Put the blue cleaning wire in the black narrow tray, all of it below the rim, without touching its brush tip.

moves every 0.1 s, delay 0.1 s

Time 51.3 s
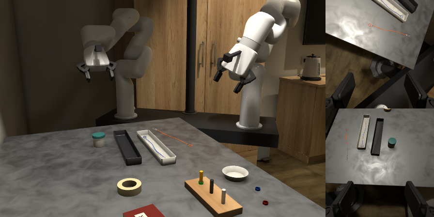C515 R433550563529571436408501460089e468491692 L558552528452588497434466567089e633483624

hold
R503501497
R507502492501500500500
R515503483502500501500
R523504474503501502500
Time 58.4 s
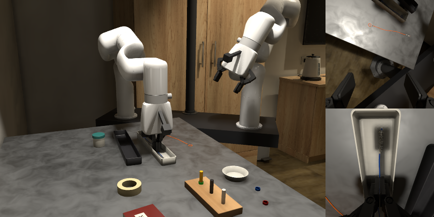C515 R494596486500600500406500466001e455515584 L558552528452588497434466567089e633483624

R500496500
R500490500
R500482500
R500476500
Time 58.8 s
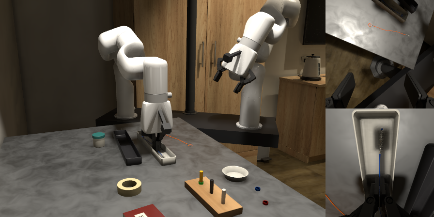C515 R493595486500600500406500466001e455515585 L558552528452588497434466567089e633483624

R500472500
R500473500
R501478500
R500487501
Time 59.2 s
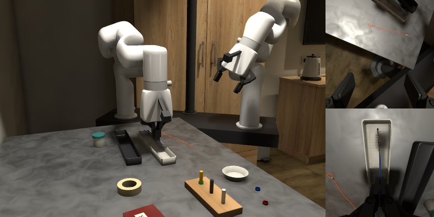C515 R493584486500600499406500466001e455512586 L558552528452588497434466567089e633483624

R500494500
hold
hold
hold
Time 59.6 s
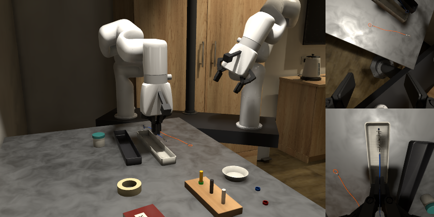C515 R493581486500600499406500466001e456512586 L558552528452588497434466567089e633483624

hold
hold
R494498501
R485495501
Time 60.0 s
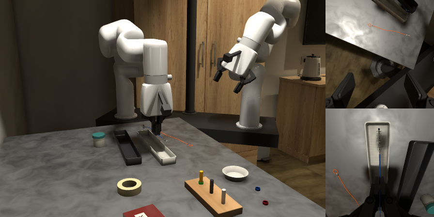C515 R494581486500600500406500466001e456512586 L558552528452588497434466567089e633483624

R471494501500502500500
R461495501500503500500
R456501502501503500500
R457504501500503500500
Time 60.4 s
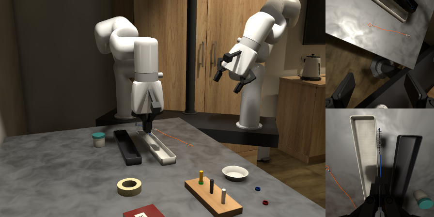C515 R484579487500600500405500467001e451508588 L558552528452588497434466567089e633483624

R467508501
R478510501500501500500
R492506500
R497503501
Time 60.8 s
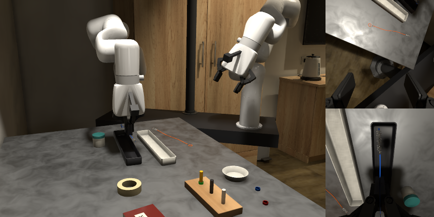C515 R470582487500600500405500470001e445505590 L558552528452588497434466567089e633483624

hold
hold
hold
hold
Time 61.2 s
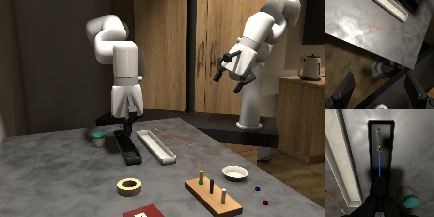C515 R469582487500600500405500470001e445505590 L557552528452588497434466567089e633483624

R499503499
R498506499
R498512499
R498515500500501500500
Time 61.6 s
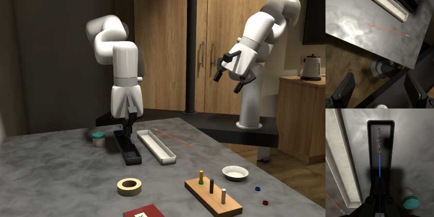C515 R469583487500600500405500470001e445505590 L558552528452588497434466567089e633483624

R499520500
R500521500
R500519500
R501514500
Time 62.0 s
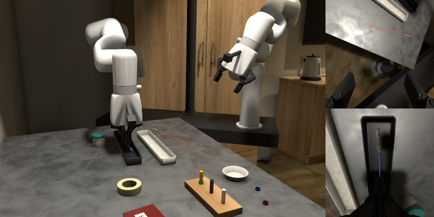C515 R468591487500600500404500471001e445507589 L558552528452588497434466567089e633483624

R500509500
R500507500
R500505501
R500501500
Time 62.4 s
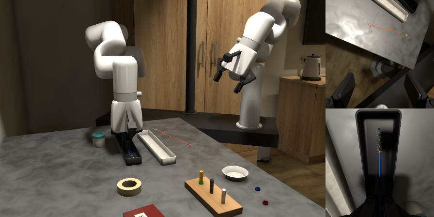C515 R469595487500600500404500471001e445508588 L558552528452588497434466567089e633483624

hold
hold
hold
R500500500500500500510
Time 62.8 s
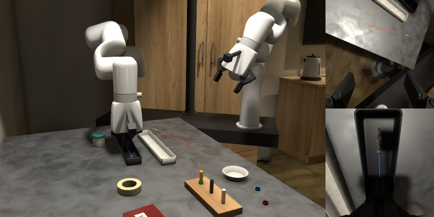C515 R469596487500600500404500471001e444508588 L558552528452588497434466567089e633483624

R500500500500500500508
hold
hold
R500497500
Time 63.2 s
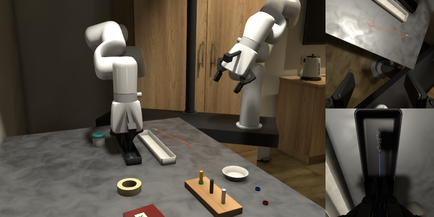C515 R469596487500600500404500471009e444508588 L558552528452588497434466567089e633483624

R500492500
R500482500499500500500
R500472500497500499500
R500466501493500498540
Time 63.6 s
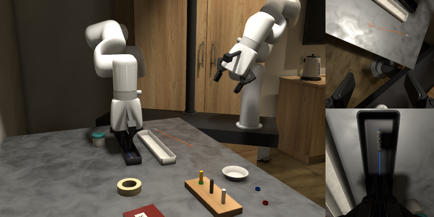C515 R469593487500600500404500471009e445507589 L558552528452588497434466567089e633483624

R499465504487500497540
R499467509483500496540
R497470515481500496540
R496476520482500496540
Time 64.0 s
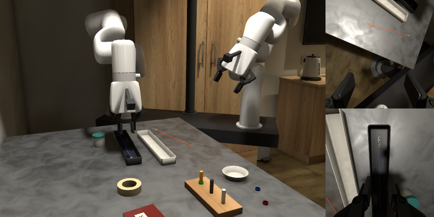C515 R468579489504599484404499471042e442495600 L558552528452588497434466567089e633483624

R495482524483500496528
R495489522485500497500
R495494518489500498500
R498498511494500498500
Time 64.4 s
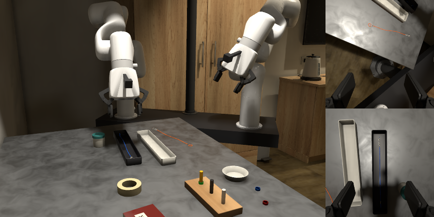C515 R467571497508592461404496472089e442482617 L558552528452588497434466567089e633483624

R499499505497500499500
hold
hold
R500500500
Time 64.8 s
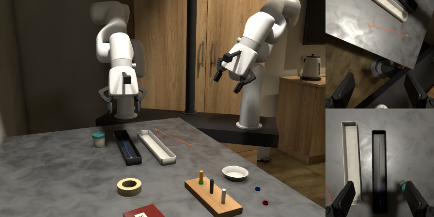C515 R466570500509589455404496472089e443480622 L557552528452588497434466567089e633483624

hold
hold
hold
hold
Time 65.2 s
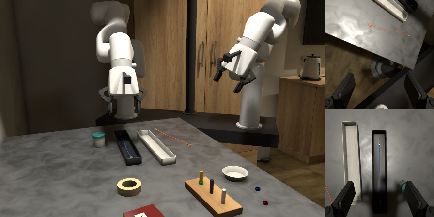C515 R466570500509589456404496472089e443480622 L558552528452588497434466567089e633483624

hold
hold
hold
hold
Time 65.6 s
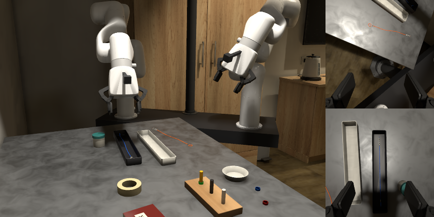C515 R466570500509589456404496472089e443480622 L558552528452588497434466567089e633483624

done
